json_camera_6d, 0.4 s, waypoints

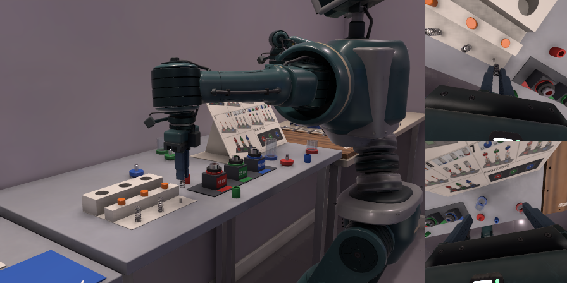R 236 -165 1581, -1 97 22, 61 -17 77, 110. L -78 84 1102, -1 97 23, 38 -21 90, 14. Base. Camera 406, 0 -98 -22
{"right": {"position": [0.236, -0.165, 1.581], "rotation": [-0.792, -0.141, 0.594, 0.611, -0.175, 0.772], "gripper": 0.110}, "left": {"position": [-0.078, 0.084, 1.102], "rotation": [-0.925, -0.092, 0.369, 0.380, -0.208, 0.901], "gripper": 0.014}, "base": [0.000, 0.000, 0.000]}

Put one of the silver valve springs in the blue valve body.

{"right": {"position": [0.236, -0.165, 1.582], "rotation": [-0.792, -0.141, 0.594, 0.611, -0.174, 0.772], "gripper": 0.110}, "left": {"position": [-0.032, 0.027, 1.154], "rotation": [-0.924, -0.090, 0.372, 0.382, -0.207, 0.901], "gripper": 0.000}, "base": [0.000, 0.000, 0.000]}
